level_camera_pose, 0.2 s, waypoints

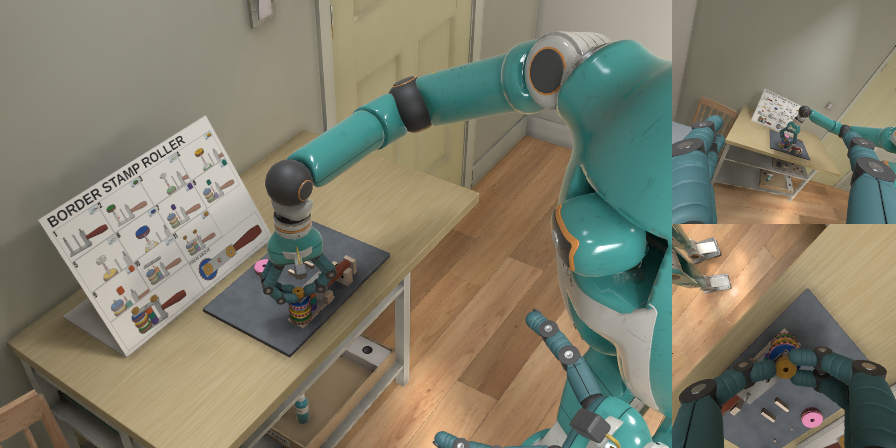R -109 930 982, -1 100 -1, -98 -1 -22, 11, tips 0 -15 129, 12 13 130, -12 13 130. L 124 601 501, -69 7 72, 63 -43 65, 126, tips 0 75 145, 12 -74 147, -12 -74 147. Base. Camera 993, -3 62 78, 100 5 0
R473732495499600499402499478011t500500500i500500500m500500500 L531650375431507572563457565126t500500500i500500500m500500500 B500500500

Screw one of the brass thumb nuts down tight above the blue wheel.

R472732495499600500421499562000t500503498i500497499m500496498 L531650375431506572563457565126
